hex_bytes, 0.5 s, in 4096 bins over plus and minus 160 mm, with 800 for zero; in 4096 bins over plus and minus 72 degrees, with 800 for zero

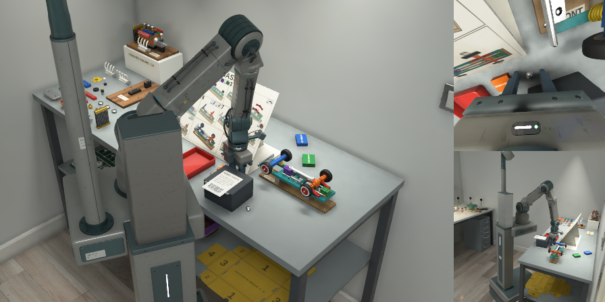R 35 1121 1471, -2 100 -1, 52 0 -86, 43. Base. Camera 1134, 0 57 82, 100 0 0

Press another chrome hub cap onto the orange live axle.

800800800800800800F77800800800
